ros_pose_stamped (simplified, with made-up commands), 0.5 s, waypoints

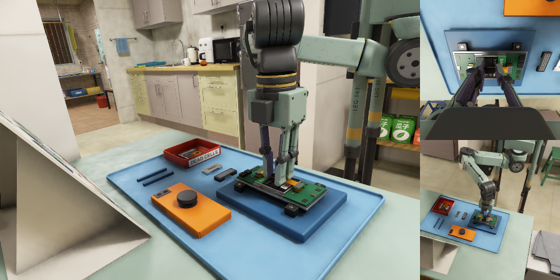R 655 -115 71, 0 0 -100, -8 -100 0, 22. Base. Camera 1028 107 290, -65 -68 -34, -70 71 -9
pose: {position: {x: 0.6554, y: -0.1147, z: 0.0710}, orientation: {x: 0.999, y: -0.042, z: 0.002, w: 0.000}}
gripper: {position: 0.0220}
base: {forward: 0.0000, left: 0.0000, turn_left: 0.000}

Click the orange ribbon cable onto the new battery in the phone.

pose: {position: {x: 0.6556, y: -0.1148, z: 0.0505}, orientation: {x: 0.999, y: -0.042, z: 0.002, w: 0.000}}
gripper: {position: 0.0124}
base: {forward: 0.0001, left: 0.0000, turn_left: 0.000}
